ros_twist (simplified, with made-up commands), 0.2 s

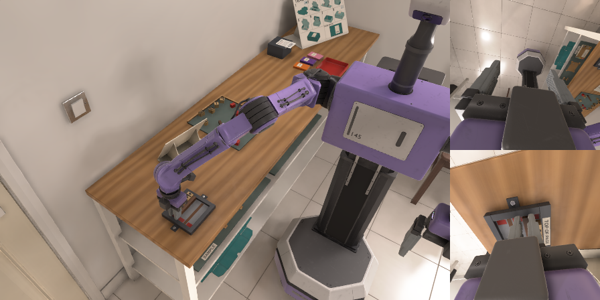R 563 -491 43, 0 0 -100, -2 -100 0, 15. L 574 191 469, 0 0 -100, 0 -100 0, 94. Base. Camera 1018 36 1033, -58 -40 -71, -57 82 0

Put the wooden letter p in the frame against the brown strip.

right_twist: {linear: {x: -0.056, y: -0.019, z: 0.145}, angular: {x: 0.01, y: 0.00, z: -0.09}}
right_gripper: {position: 0.015}
left_twist: {linear: {x: 0.000, y: 0.000, z: 0.000}, angular: {x: 0.00, y: 0.00, z: 0.00}}
left_gripper: {position: 0.094}
cmd_vel: {linear: {x: 0.000, y: 0.000}, angular: {z: 0.00}}
